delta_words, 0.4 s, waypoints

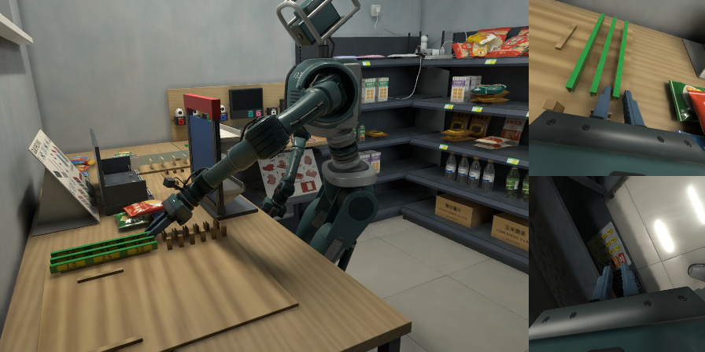R -29 717 1645, -52 84 15, 85 50 15, 17. L -335 443 974, -74 57 -36, -45 0 90, 22. Base. Camera 1274, -1 28 96, 100 4 0

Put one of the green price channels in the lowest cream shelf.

L close 22
